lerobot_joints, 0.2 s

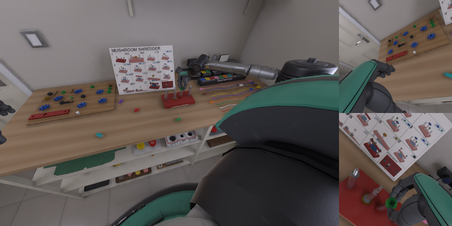R joints 58 82 -67 93 -114 46 -146, 509 -488 107, 0 1 -100, 97 -25 0, 19, tips 15 29 124, 24 64 126, 7 63 124, -10 43 56, -22 42 51. L joints 53 41 -30 118 45 -104 42, 486 189 279, 0 0 -100, -100 0 0, 96, tips 15 12 123, 21 -106 124, 4 -106 125, -13 -107 122, -28 -104 102. Torso joints 351. Base. Head -37 46. Camera 79 -49 528, 53 -42 -74, -60 -80 2
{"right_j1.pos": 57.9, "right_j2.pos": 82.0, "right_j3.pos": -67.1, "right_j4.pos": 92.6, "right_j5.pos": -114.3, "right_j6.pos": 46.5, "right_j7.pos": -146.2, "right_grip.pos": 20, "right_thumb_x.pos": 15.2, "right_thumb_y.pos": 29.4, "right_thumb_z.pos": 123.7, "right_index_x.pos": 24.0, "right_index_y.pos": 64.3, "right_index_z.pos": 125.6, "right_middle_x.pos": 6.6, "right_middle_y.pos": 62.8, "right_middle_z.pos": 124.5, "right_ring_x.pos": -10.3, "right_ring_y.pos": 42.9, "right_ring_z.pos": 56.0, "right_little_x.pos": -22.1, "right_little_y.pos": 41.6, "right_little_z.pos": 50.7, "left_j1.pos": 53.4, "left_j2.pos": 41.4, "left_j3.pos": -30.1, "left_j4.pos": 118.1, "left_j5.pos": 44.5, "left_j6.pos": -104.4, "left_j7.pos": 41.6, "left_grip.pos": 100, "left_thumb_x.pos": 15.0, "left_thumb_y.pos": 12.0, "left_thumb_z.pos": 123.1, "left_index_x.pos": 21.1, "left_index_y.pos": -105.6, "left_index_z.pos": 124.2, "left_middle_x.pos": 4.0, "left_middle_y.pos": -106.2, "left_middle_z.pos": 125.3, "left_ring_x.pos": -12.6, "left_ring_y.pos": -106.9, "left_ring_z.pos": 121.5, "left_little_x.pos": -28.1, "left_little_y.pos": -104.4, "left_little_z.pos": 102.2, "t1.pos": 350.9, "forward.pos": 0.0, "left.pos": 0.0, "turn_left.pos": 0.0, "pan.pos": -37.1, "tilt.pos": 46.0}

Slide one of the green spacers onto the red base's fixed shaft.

{"right_j1.pos": 57.7, "right_j2.pos": 82.3, "right_j3.pos": -67.2, "right_j4.pos": 93.0, "right_j5.pos": -114.9, "right_j6.pos": 46.1, "right_j7.pos": -145.6, "right_grip.pos": 5, "right_thumb_x.pos": 15.8, "right_thumb_y.pos": 37.0, "right_thumb_z.pos": 121.6, "right_index_x.pos": 23.1, "right_index_y.pos": 58.9, "right_index_z.pos": 124.1, "right_middle_x.pos": 6.6, "right_middle_y.pos": 60.6, "right_middle_z.pos": 124.1, "right_ring_x.pos": -10.6, "right_ring_y.pos": 42.4, "right_ring_z.pos": 55.8, "right_little_x.pos": -21.7, "right_little_y.pos": 41.5, "right_little_z.pos": 50.6, "left_j1.pos": 53.4, "left_j2.pos": 41.4, "left_j3.pos": -30.1, "left_j4.pos": 118.1, "left_j5.pos": 44.5, "left_j6.pos": -104.4, "left_j7.pos": 41.6, "left_grip.pos": 100, "left_thumb_x.pos": 15.0, "left_thumb_y.pos": 12.0, "left_thumb_z.pos": 123.1, "left_index_x.pos": 21.1, "left_index_y.pos": -105.6, "left_index_z.pos": 124.2, "left_middle_x.pos": 4.0, "left_middle_y.pos": -106.2, "left_middle_z.pos": 125.3, "left_ring_x.pos": -12.6, "left_ring_y.pos": -106.9, "left_ring_z.pos": 121.5, "left_little_x.pos": -28.1, "left_little_y.pos": -104.4, "left_little_z.pos": 102.2, "t1.pos": 351.0, "forward.pos": 0.0, "left.pos": 0.0, "turn_left.pos": 0.0, "pan.pos": -37.2, "tilt.pos": 45.8}
